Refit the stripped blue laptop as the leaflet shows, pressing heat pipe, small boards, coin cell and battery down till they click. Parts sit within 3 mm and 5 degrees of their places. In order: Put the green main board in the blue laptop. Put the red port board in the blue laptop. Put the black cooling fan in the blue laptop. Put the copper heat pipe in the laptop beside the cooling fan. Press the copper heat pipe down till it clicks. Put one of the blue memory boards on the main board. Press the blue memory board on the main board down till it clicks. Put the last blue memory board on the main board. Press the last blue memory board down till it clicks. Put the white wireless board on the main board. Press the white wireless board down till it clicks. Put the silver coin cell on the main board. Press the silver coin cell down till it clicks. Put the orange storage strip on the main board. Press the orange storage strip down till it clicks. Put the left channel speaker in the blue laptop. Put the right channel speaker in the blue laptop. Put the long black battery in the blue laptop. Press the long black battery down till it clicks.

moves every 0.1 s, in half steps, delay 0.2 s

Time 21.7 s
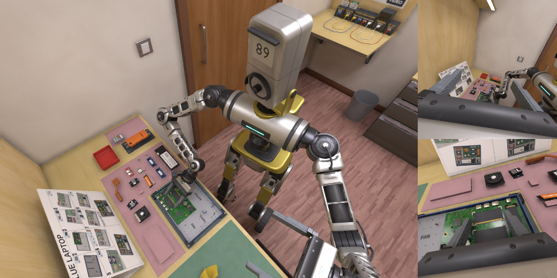C553 R448746344441562448435501576072e443692431 L524620276418507557557503582110e597672280

hold
hold
hold
hold
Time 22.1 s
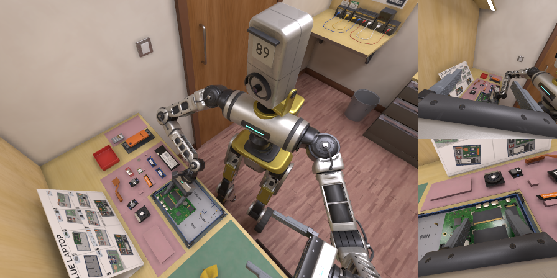C553 R448747345441561448435501576078e443692431 L524620276418507557557503582110e597672280

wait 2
R500496500
R500476500
R496458500500502500460
R481460510500514502460e487482495
R462470522500526502466e492488497
R453484527500532502500
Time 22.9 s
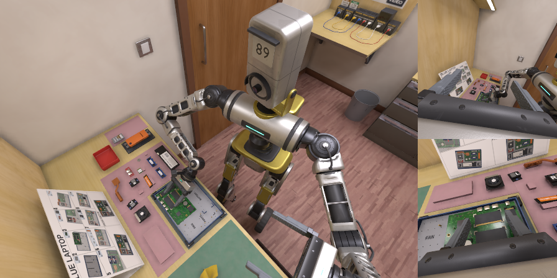C553 R448742345440562449435501576060e442690431 L524620276418507557557503582110e597672280

R449494530500534502500
R449500532500536502500
R449500532500536502500
R449500532500536502500
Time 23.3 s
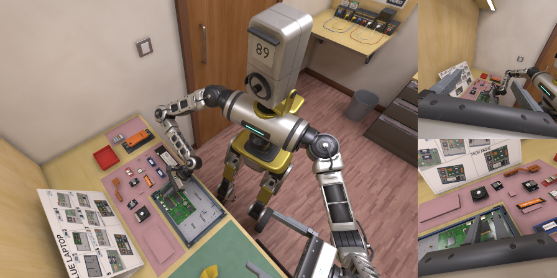C553 R439738350430561463453500589026e441689431 L524620276418507557557503582110e597672280

R449500532500536502500
R451500532502536502500
R451500532502536502500
R451498532500536504500
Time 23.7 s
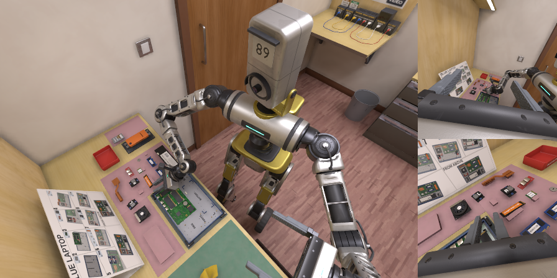C553 R427738357421560484479499598026e441689431 L524620276418507557557503582110e597672280

R453498531500536504500
R453500533500536502500
R453500533500536502500
R453500531500534502500
